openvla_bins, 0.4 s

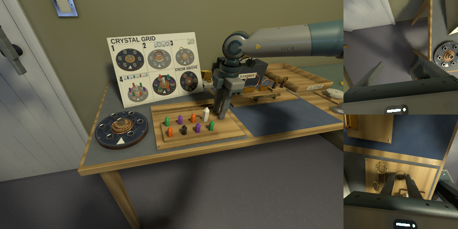R 195 -7 587, 0 79 62, 21 60 -77, 37. L -519 -124 409, 0 79 62, 98 -13 17, 128. Base. Head -12 38. Camera 370, 0 -79 -62

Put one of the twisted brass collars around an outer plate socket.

117 89 96 127 131 130 55 128 128 128 128 128 128 255 128 128 128 128 128
